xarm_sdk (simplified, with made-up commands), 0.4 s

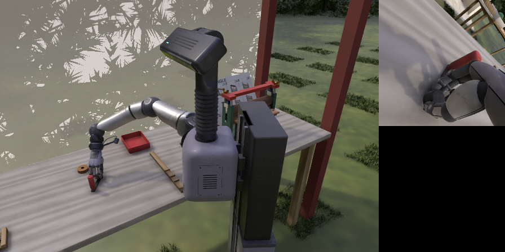R 518 -282 21, 0 0 -100, 2 100 0, 20, tips 13 20 105, 18 52 106, 3 55 106, -10 51 102. Base. Camera 98 675 771, 0 -88 -47, -100 1 -3
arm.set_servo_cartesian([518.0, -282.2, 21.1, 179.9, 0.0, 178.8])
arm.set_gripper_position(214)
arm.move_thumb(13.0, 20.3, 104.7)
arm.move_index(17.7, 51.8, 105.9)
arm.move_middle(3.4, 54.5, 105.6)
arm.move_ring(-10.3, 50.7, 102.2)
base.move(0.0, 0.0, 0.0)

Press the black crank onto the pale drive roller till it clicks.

arm.set_servo_cartesian([518.1, -282.2, 21.0, 179.9, 0.0, 178.8])
arm.set_gripper_position(23)
arm.move_thumb(13.9, 34.6, 101.7)
arm.move_index(17.7, 45.2, 103.0)
arm.move_middle(3.4, 49.7, 103.6)
arm.move_ring(-10.3, 47.2, 102.2)
